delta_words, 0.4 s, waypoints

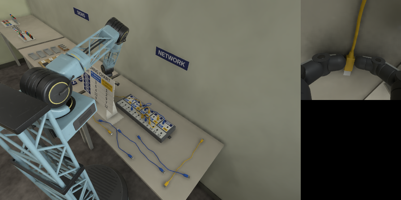R -319 1046 1159, -3 100 -4, -26 -5 -96, 12, tips 0 -20 158, 30 125 157, 0 15 161, -30 125 157. Base. Camera 1050, 4 69 73, 100 -6 0

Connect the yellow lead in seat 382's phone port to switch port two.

R down 1 tipaway 0 close 12t500502499i500491508m500497498r500490508 B500500500
